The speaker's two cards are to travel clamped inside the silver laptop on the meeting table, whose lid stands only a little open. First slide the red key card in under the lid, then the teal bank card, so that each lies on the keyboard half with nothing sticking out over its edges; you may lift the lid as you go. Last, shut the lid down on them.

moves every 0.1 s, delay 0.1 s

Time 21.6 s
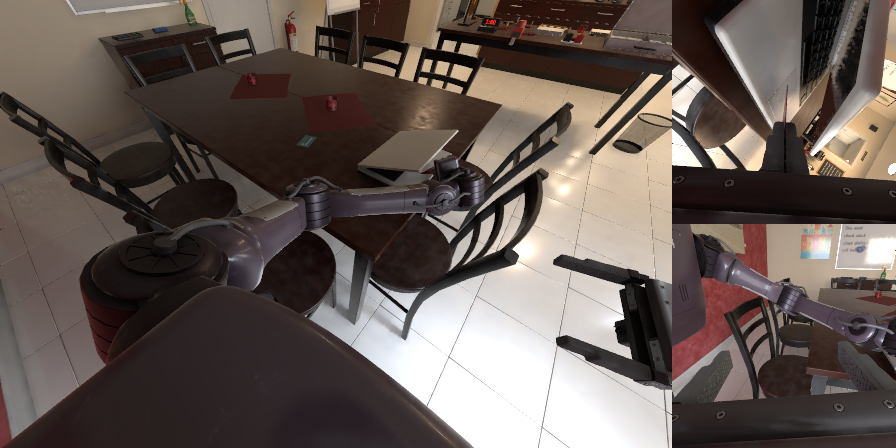C551 R574577279411507545544490589110e610575171 L576609394508545589467417545000e482585332

R498516500e501520503 Le502516501
R498515500e501517503 Le502514501
R498513499e501514503 L498500500e502511500
R498511499e501512503 Le503509500
R498510500e501511503 Le503508500
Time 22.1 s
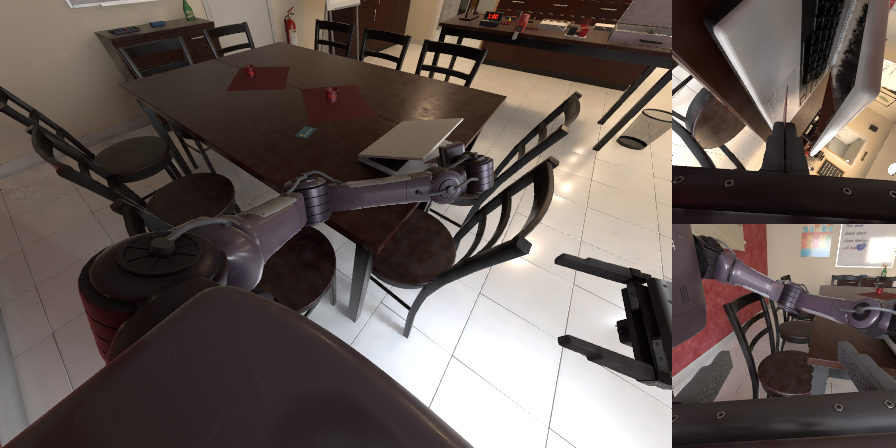C551 R574577279411507545544490589110e610575171 L576601394508545589467417545000e482584333

R499508500e501509503 Le503507500
R499505499e502506503
R498503499e501504502
hold
hold
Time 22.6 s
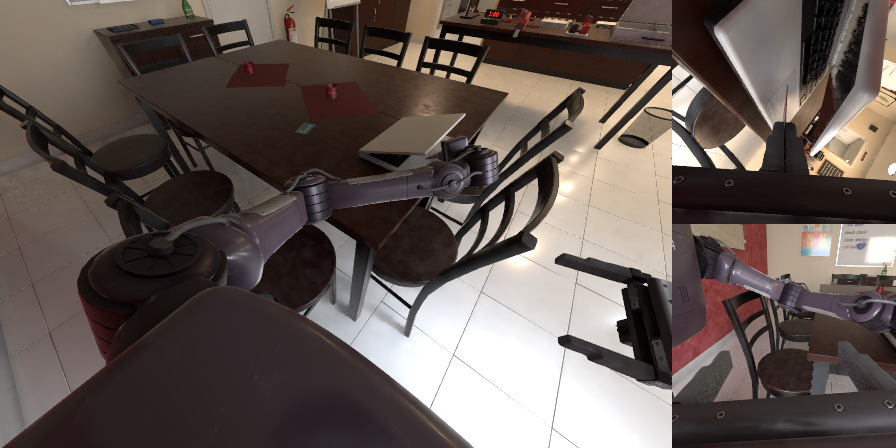C551 R574576279411507545544490589110e610576171 L576599394508545589467417545000e482584333

L502502506501494501500
L504504511503487503500
L504503512504484503500
L500503512503485502500
L493504513502491502500
